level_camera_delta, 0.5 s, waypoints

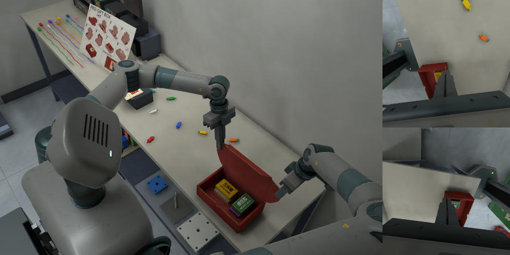R 320 986 611, -22 97 11, -74 -9 -66, 2. L 124 984 833, 8 97 -22, 75 8 66, 2. Base. Camera 1988, 1 73 69, 100 -1 0

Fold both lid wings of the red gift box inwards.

R481498495499563493498 L490498483505438499498 B500500500
